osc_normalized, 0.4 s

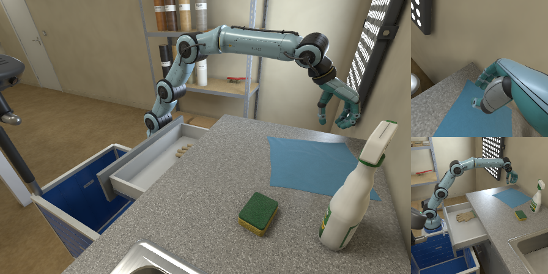R 221 -829 256, 0 1 -100, 33 -95 -1, 32, tips 18 31 148, 25 81 149, 5 81 149, -15 82 145, -33 85 130. Camera -535 -755 594, 74 42 -52, 47 -88 -4

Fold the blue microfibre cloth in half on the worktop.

[0.072, -0.175, -0.201, -0.001, 0.003, -0.060, 0.43, 0.000, 0.000, 0.000, 0.000, 0.000, 0.000, 0.000, 0.000, 0.000, 0.000, 0.000, 0.000, 0.000, 0.000, 0.000]
